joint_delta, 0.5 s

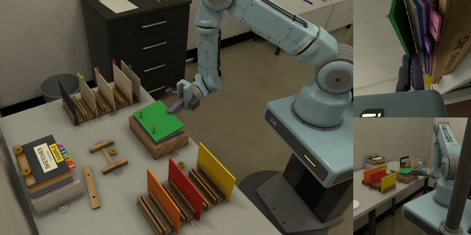R joints 43 61 -1 126 79 104 54, 501 -181 843, 90 42 -13, -14 -3 -99, 3. Torso joints 518. Base. Camera 806 508 1507, -32 -67 -67, -92 39 5

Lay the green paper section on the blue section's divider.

R500503499495495499502513 B500500500
